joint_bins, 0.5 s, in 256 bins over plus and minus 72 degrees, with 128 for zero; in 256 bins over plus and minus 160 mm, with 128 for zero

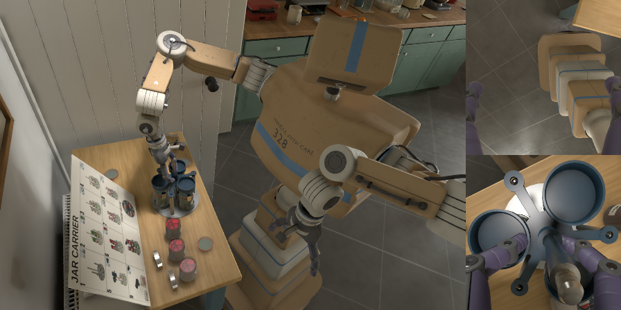R joints 111 41 -127 98 -61 29 100, 358 -289 137, -21 22 -95, 70 72 1, 28, tips 0 -23 145, 0 21 146. L joints 132 28 -107 129 -70 30 -80, 295 195 273, 0 0 -100, -1 -100 0, 126, tips 0 75 146, 0 -74 147. Torso joints 532. Base. Camera 699 348 955, -50 -51 -70, -78 62 10

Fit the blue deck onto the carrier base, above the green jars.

126 128 128 128 129 127 128 60 128 110 134 128 153 139 128 128 128 128 128 128 128 255 128 128 128 128 128 128 128 128 128 128
